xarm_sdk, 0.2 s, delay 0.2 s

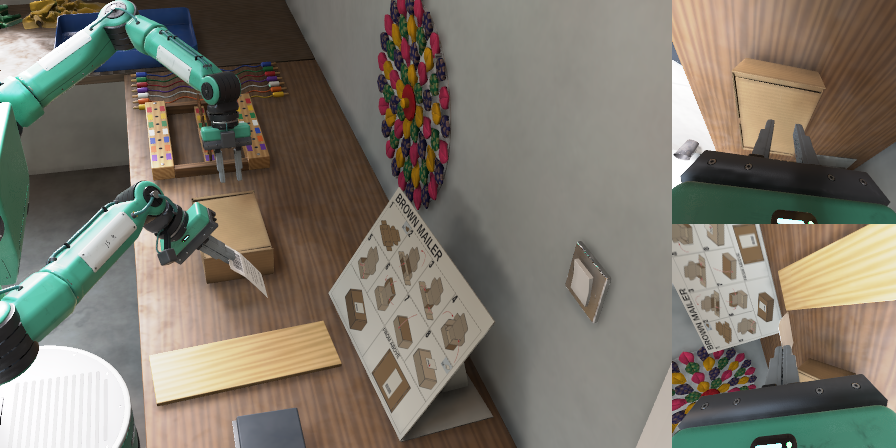R 562 -310 1010, 72 2 -70, -70 -1 -72, 0. L 611 59 951, 1 -34 -94, 100 3 0, 29. Base. Camera 478 -1476 1963, 20 77 -60, 97 -23 3
right.set_servo_cartesian([562.4, -310.1, 1010.4, -134.1, 0.2, -88.8])
right.set_gripper_position(0)
left.set_servo_cartesian([611.1, 58.5, 950.8, 179.8, 19.7, 91.9])
left.set_gripper_position(222)
base.move(0.0, 0.0, 0.0)

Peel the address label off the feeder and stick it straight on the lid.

right.set_servo_cartesian([587.0, -198.7, 1011.8, -134.6, 0.2, -88.0])
left.set_servo_cartesian([611.3, 58.9, 950.5, 179.8, 19.7, 91.9])
base.move(0.0, -0.1, 0.0)
